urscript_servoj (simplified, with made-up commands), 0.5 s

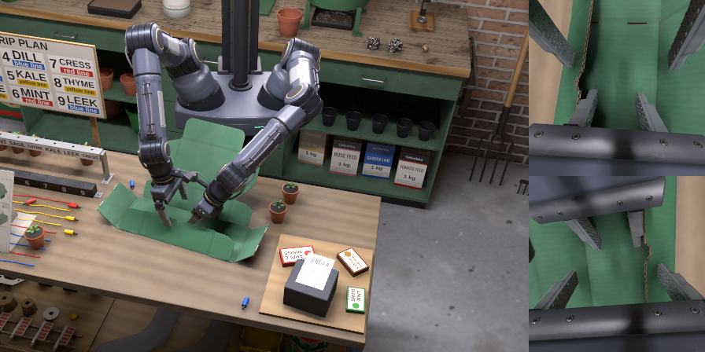R joints 2 51 -9 86 -1 40 -74, 539 -210 875, 3 21 -98, 92 -38 -5, 110. L joints -7 85 32 54 -25 47 -85, 557 -164 842, -9 -54 -84, -92 38 -14, 52. Torso joints 574. Base. Camera 1892 -65 2160, -76 7 -65, 6 100 4
right: servoj([0.0304, 0.8825, -0.1550, 1.5089, -0.0189, 0.7064, -1.2881])
right: rq_move(0)
left: servoj([-0.1202, 1.4909, 0.5545, 0.9491, -0.4382, 0.8189, -1.4850])
left: rq_move(134)
set_torso([0.574])
set_base([0.000, 0.000, 0.0000])

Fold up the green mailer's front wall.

right: servoj([0.0343, 0.8897, -0.1490, 1.5075, -0.0148, 0.7218, -1.2922])
left: servoj([-0.1191, 1.4949, 0.5487, 0.9580, -0.4460, 0.7971, -1.4860])
set_base([0.000, 0.000, -0.0001])
